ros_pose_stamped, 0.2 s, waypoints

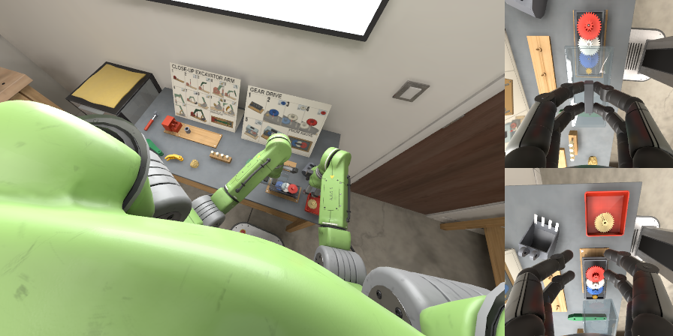R 417 -131 129, 0 1 -100, -100 -5 0, 45, tips 19 -30 146, 18 31 147, -18 31 147, -18 -31 147. L 387 47 156, 5 -2 -100, -100 -4 -5, 7, tips 19 11 146, 18 -12 146, -18 -11 146, -18 12 145. Base. Camera 87 23 866, 39 16 -91, 38 -93 0
right_pose: {position: {x: 0.4169, y: -0.1310, z: 0.1293}, orientation: {x: -0.725, y: 0.689, z: 0.002, w: 0.004}}
right_gripper: {position: 0.0452}
right_thumb: {thumb_x: 0.0188, thumb_y: -0.0304, thumb_z: 0.1461}
right_index: {index_x: 0.0184, index_y: 0.0309, index_z: 0.1466}
right_middle: {middle_x: -0.0184, middle_y: 0.0314, middle_z: 0.1470}
right_ring: {ring_x: -0.0184, ring_y: -0.0312, ring_z: 0.1467}
left_pose: {position: {x: 0.3875, y: 0.0474, z: 0.1562}, orientation: {x: -0.719, y: 0.695, z: -0.022, w: 0.011}}
left_gripper: {position: 0.0069}
left_thumb: {thumb_x: 0.0188, thumb_y: 0.0112, thumb_z: 0.1460}
left_index: {index_x: 0.0184, index_y: -0.0117, index_z: 0.1458}
left_middle: {middle_x: -0.0184, middle_y: -0.0110, middle_z: 0.1458}
left_ring: {ring_x: -0.0184, ring_y: 0.0120, ring_z: 0.1455}
base: {forward: 0.0000, left: 0.0000, turn_left: 0.000}

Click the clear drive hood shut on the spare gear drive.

right_pose: {position: {x: 0.4331, y: -0.1862, z: 0.1378}, orientation: {x: -0.725, y: 0.689, z: 0.001, w: 0.003}}
right_gripper: {position: 0.0456}
right_thumb: {thumb_x: 0.0188, thumb_y: -0.0304, thumb_z: 0.1460}
right_index: {index_x: 0.0184, index_y: 0.0314, index_z: 0.1465}
right_middle: {middle_x: -0.0184, middle_y: 0.0315, middle_z: 0.1469}
right_ring: {ring_x: -0.0184, ring_y: -0.0321, ring_z: 0.1467}
left_pose: {position: {x: 0.3922, y: -0.0013, z: 0.1566}, orientation: {x: -0.722, y: 0.692, z: 0.001, w: -0.001}}
left_gripper: {position: 0.0000}
left_thumb: {thumb_x: 0.0178, thumb_y: -0.0188, thumb_z: 0.1289}
left_index: {index_x: 0.0194, index_y: 0.0312, index_z: 0.1129}
left_middle: {middle_x: -0.0174, middle_y: 0.0309, middle_z: 0.1168}
left_ring: {ring_x: -0.0174, ring_y: -0.0290, ring_z: 0.1155}
base: {forward: 0.0003, left: 0.0000, turn_left: 0.000}
